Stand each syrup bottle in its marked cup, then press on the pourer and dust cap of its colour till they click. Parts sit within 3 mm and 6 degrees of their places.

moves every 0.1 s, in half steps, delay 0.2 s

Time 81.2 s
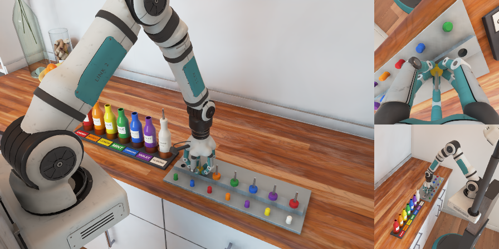C534 R511683446500600500547500588021t500481646i518494646m511515646r489515646l482495646e477532409

R485412506r512484488
R470404516
R453410527t500515492i480506487m488483487r513483487l521506487
R443420537t500517491i477507485m487480485r515480485l523507485
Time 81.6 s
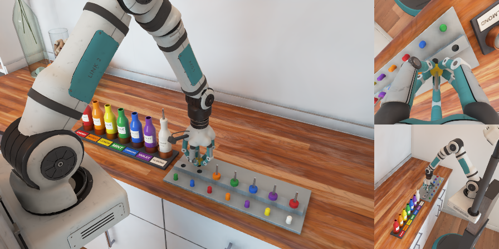C534 R509671447500600500547500588021t500481645i518494646m511515646r489515646l482494646e470524403

R439424539t500519489i474508482m485478483r516478482l526508482
R437424537t500520488i473508481m484477482r517477481l527508481
R437424537
R437426539
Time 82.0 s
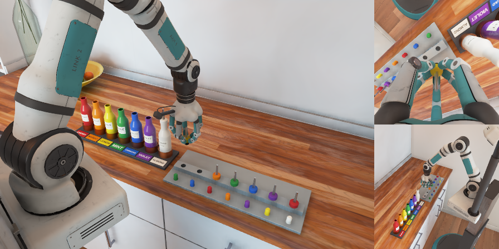C534 R498652455500600500547500588021t500481645i518494645m511515646r489515646l482494646e458515398

R433430540
R428442545
R420462550
R417482553
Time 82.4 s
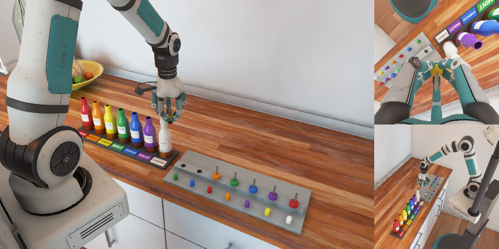C534 R483636465500600500547500588020t500481645i518494645m511515646r489515646l482494646e448510393

R413500553
R413508555
R413510555
R413510553
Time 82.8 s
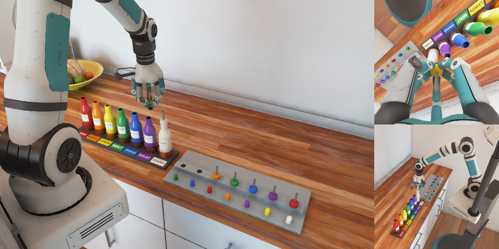C534 R465632477500600500547500588020t500481645i518494645m511515645r489515646l482494646e442511396

R413510553t500517490i476507484m486480485r515480484l524507484
R411510553t500519488i475508482m485479483r516478482l526507482
R411510555t500514492i481506488m489485489r512484488l519505488
R415514553
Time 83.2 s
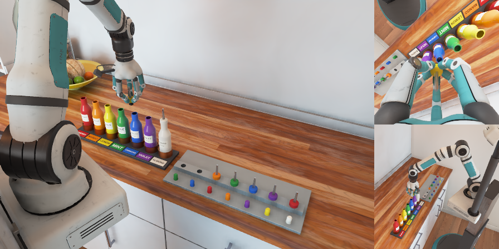C534 R446634490500600500547500588021t500481645i518494645m511515646r489515646l482494646e436515406

R420520548t500516491i478506486m488482487r514481486l522506486
R435528540t500518489i475507483m486479484r515479483l525507483
R453534527t500516491i478506486m488482487r514481486l522506486
R474528514t500518489i476507483m486480484r515479483l525507483
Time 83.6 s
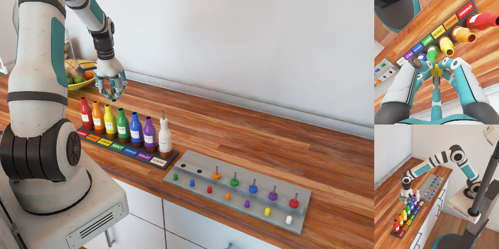C534 R427638502500600499547500588021t500481645i518494645m511515646r489515646l482494646e430522416

R490512503t500514492i481505488m489484489r512484488l519505488
hold
hold
hold
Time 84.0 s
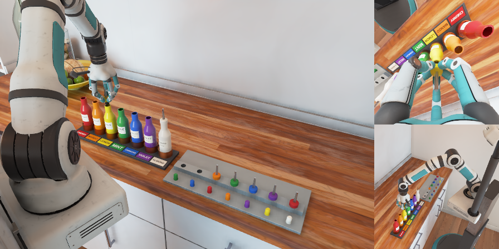C534 R420644507500600500547500588021t500481645i518494645m511515646r489515646l482494646e427526421

R500500498
R500506498
R502516498
R501524496
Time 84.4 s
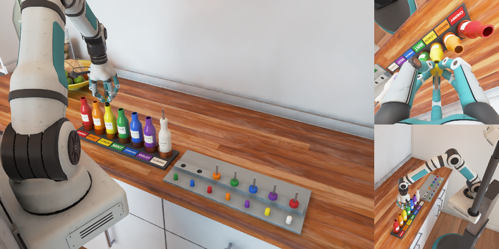C534 R420644507500600500547500588021t500481645i518494645m511515646r489515646l482494646e427526421

R499528496
R499530496
R500530498
R501538496t500516492i478507487m486482486r514481486l522507486
